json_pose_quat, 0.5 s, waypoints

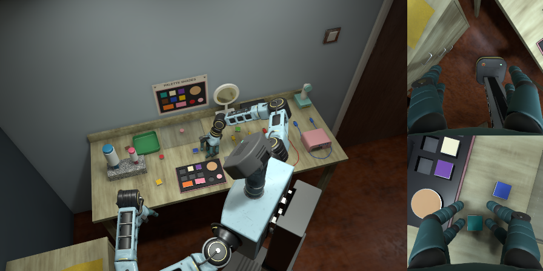R 458 -329 26, 20 34 -92, 87 -50 0, 38, tips 19 -27 131, 19 27 131, -19 27 131, -19 -27 132. L 407 240 248, 0 0 -100, 0 -100 0, 112, tips 19 66 131, 19 -66 131, -19 -66 131, -19 66 131. Base. Camera -125 524 1440, 36 -52 -78, -85 -52 -5
{"right": {"position": [0.458, -0.329, 0.026], "rotation": [0.100, -0.848, -0.491, -0.175], "gripper": 0.038, "thumb": [0.019, -0.027, 0.131], "index": [0.019, 0.027, 0.131], "middle": [-0.019, 0.027, 0.131], "ring": [-0.019, -0.027, 0.132]}, "left": {"position": [0.407, 0.240, 0.248], "rotation": [0.000, 1.000, 0.000, -0.001], "gripper": 0.112, "thumb": [0.019, 0.066, 0.131], "index": [0.019, -0.066, 0.131], "middle": [-0.019, -0.066, 0.131], "ring": [-0.019, 0.066, 0.131]}, "base": [0.000, 0.000, 0.000]}

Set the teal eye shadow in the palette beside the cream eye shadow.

{"right": {"position": [0.458, -0.329, 0.025], "gripper": 0.026, "thumb": [0.019, -0.021, 0.131], "index": [0.019, 0.021, 0.131], "middle": [-0.019, 0.020, 0.131], "ring": [-0.019, -0.020, 0.131]}}
